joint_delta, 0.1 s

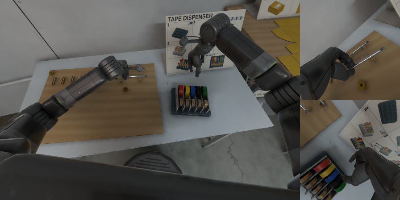R joints 69 26 -64 77 59 -91 24, 538 -145 136, -39 -20 -90, 85 29 -44, 29, tips 15 17 124, 15 78 126, 6 44 74, -10 40 66, -21 39 59. L joints 37 36 -48 105 15 -79 58, 522 199 73, 8 1 -100, -98 -17 -8, 5, tips 15 -36 124, 24 -56 125, 6 -56 125, -9 -41 57, -21 -41 52. Torso joints 297. Base. Head 7 58. Camera 80 9 621, 50 7 -87, 12 -99 0

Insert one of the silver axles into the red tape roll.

R500500500500500500500501t500500500i500500500m500500500r500500500l500500500 L424499455608324518568495t502482493i498509496m500507497r499499499l500499498 B500500500 E499500
